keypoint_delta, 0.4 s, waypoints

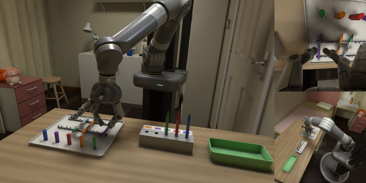R -116 350 648, -7 99 10, -97 -10 23, 15, tips 0 -20 176, 30 123 159, 0 18 178, -30 125 157. Camera 406, 1 32 95, 100 -2 0

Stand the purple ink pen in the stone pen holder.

R500526500t500500500i500502498m500499500r500500500
